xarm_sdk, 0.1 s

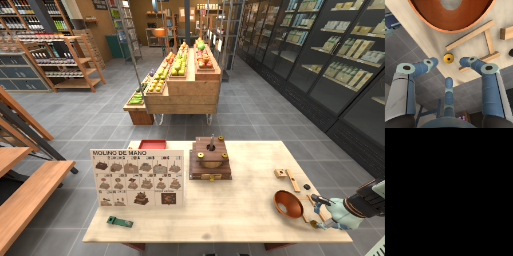R 205 -338 74, 0 0 -100, 50 -87 0, 50, tips 0 -33 146, 28 16 147, -28 17 147. Base. Head 0 41. Camera 59 209 717, 75 0 -66, 0 -100 0
arm.set_servo_cartesian([205.3, -338.0, 74.1, -179.8, -0.1, 29.8])
arm.set_gripper_position(296)
arm.move_thumb(0.0, -32.6, 146.5)
arm.move_index(28.4, 16.3, 146.6)
arm.move_middle(-28.4, 16.7, 146.9)
base.move(0.0, 0.0, 0.0)
head.move(-0.1, 41.4)

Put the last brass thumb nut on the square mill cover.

arm.set_servo_cartesian([204.5, -340.5, 65.5, -180.3, 0.0, 30.0])
arm.set_gripper_position(295)
arm.move_thumb(0.0, -33.0, 146.4)
arm.move_index(28.5, 16.4, 146.6)
arm.move_middle(-27.7, 16.6, 146.8)
